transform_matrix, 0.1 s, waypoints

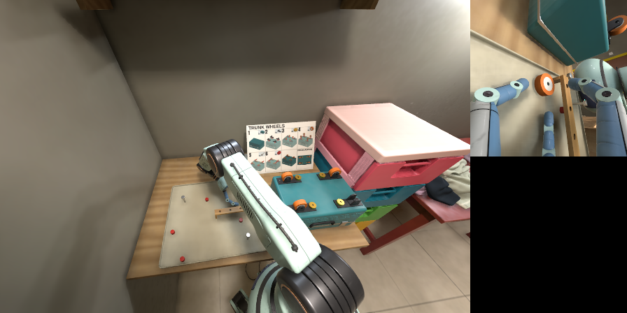R 371 -136 45, -85 -31 -42, -49 75 45, 72, tips 0 -44 147, 38 22 146, -39 22 147. Base. Camera 38 160 757, 58 -44 -69, -60 -80 0
matrix: -0.174 -0.490 -0.855 0.371 -0.592 0.745 -0.307 -0.136 0.787 0.453 -0.419 0.045; gripper: 0.072; thumb: 0.000 -0.044 0.147; index: 0.038 0.022 0.146; middle: -0.039 0.022 0.147
base: 0.000 0.000 0.000

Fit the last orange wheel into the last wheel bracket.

matrix: -0.175 -0.490 -0.854 0.351 -0.591 0.746 -0.306 -0.142 0.787 0.452 -0.420 0.039; thumb: 0.000 -0.045 0.147; middle: -0.039 0.023 0.147
base: -0.001 0.000 0.000
